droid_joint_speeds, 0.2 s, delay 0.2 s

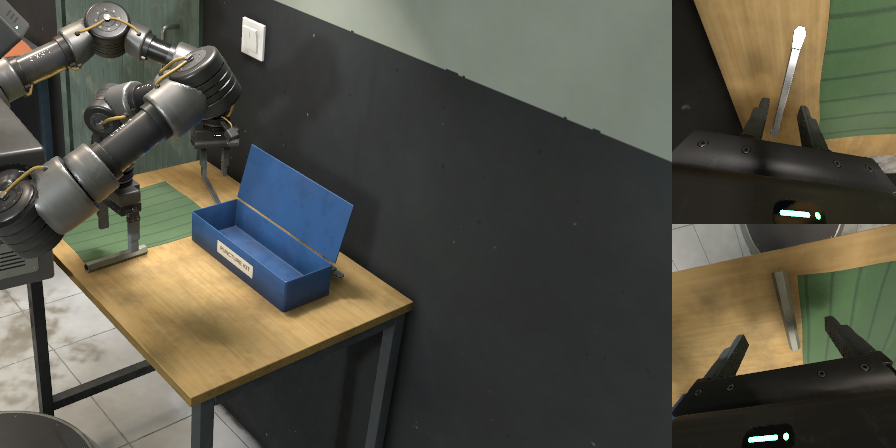R joints 123 5 -100 141 -60 15 39, 299 -65 73, 0 0 -100, -15 99 0, 107. L joints 115 5 -130 69 -63 36 -130, 631 142 67, 0 0 -100, -97 24 0, 40. Torso joints 573. Base. Camera -240 -1473 934, 55 69 -48, 81 -57 10

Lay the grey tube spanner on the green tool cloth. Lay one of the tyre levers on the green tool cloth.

[-0.25, -0.12, -0.18, -0.03, -0.04, -0.31, 0.02, 0.58, -0.25, 0.06, 0.20, -0.06, -0.14, -0.26, -0.10, 0.64, 0.003, 0.000, 0.000, 0.00]
